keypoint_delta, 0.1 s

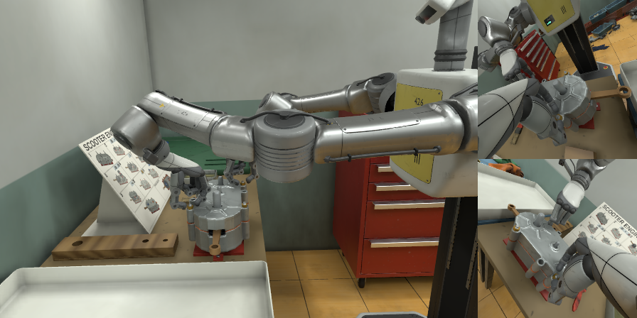R -1 349 894, 0 100 1, -94 0 -34, 9, tips 17 33 122, 18 69 124, 6 46 78, -11 44 70. L -133 349 749, 0 100 0, -85 -1 -53, 9, tips 17 -33 122, 18 -69 124, 7 -47 79, -11 -43 71. Base. Camera 1243, -1 30 96, 100 4 0

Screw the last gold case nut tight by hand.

R500501500499499514503500490t500500500i500500500m500501502r500500502 L499500500506500487497500510t500500500i500500500m500500500r500500500 B500500500
